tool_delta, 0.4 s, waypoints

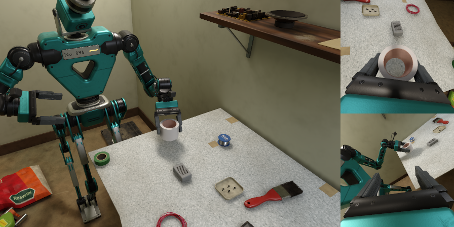R -383 449 708, 83 33 45, 31 39 -86, 94. L 4 618 806, 13 66 -74, -98 0 -18, 83. Camera 694, 1 55 83, 100 -1 0

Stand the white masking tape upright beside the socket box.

L513522527494500505495
